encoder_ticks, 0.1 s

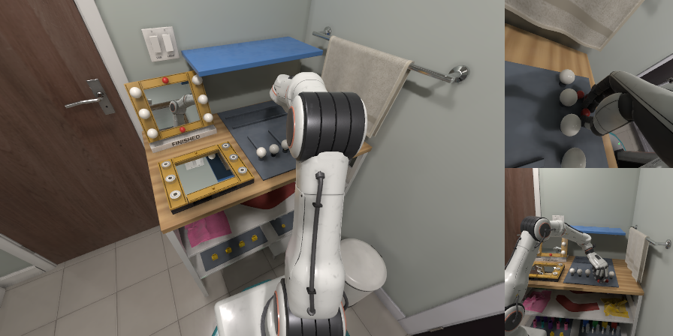R joints 20 24 88 -65 91 82, 561 -322 29, 0 1 -100, -45 -89 -1, 17, tips 22 47 176, 34 86 178, 9 85 178, -14 58 85, -30 58 77. Torso joints 335. Base. Head -20 45. Camera 18 128 584, 67 -24 -71, -34 -94 0
2273,2324,3050,1313,3086,2979,17,22,47,176,34,86,178,9,85,178,-14,58,85,-30,58,77,335,0,0,2048,1825,2559

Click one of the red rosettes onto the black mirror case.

2273,2323,3049,1312,3089,2976,2,22,51,175,34,84,178,9,82,176,-15,59,82,-30,59,74,335,0,0,2048,1826,2559
